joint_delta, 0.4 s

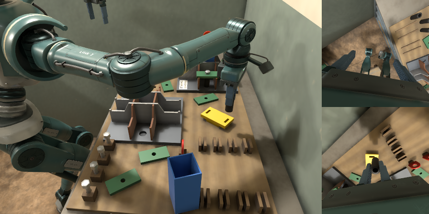R joints 89 79 -83 69 -93 95 -118, 422 -605 139, 1 -1 -100, -95 -30 -1, 22. L joints 113 33 -88 104 -68 99 -107, 404 102 266, 0 0 -100, 0 -100 0, 110. Torso joints 321. Base. Camera -110 -890 549, 52 61 -60, 73 -68 -5

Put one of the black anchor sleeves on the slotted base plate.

R504685532845549544522478 L500500500500500500500500 B500500500
